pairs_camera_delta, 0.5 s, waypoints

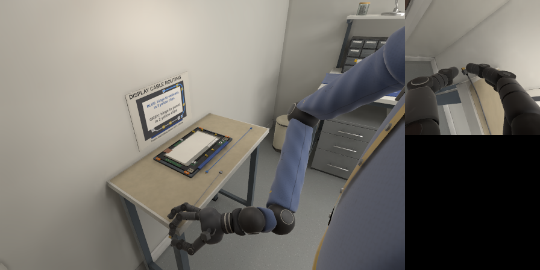R -96 317 704, -91 25 32, -22 -97 11, 38, tips 0 -42 177, 15 -4 167, -15 40 178. Base. Camera 1468, -5 -85 -52

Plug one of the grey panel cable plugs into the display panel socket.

position x=-8 y=+0 z=+8 rotation rx=+0.4 ry=-0.2 rz=-0.2 grip=-1 thumb thumb_x=+0 thumb_y=+1 thumb_z=+0 index index_x=+0 index_y=+0 index_z=+0 middle middle_x=+0 middle_y=+0 middle_z=+0 | base forward=+0 left=+0 turn_left=+0.0
